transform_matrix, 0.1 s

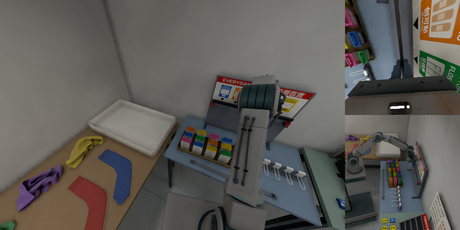R 713 -215 303, 32 -8 -94, 92 -23 33, 8. Base. Camera 6 166 817, 72 14 -68, 20 -98 0
matrix: 0.245 0.916 0.319 0.713 0.970 -0.230 -0.083 -0.215 -0.003 0.330 -0.944 0.303; gripper: 0.008
base: 0.000 0.000 0.000

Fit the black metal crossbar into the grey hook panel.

matrix: 0.245 0.914 0.323 0.713 0.969 -0.231 -0.082 -0.214 -0.001 0.333 -0.943 0.295; gripper: 0.023
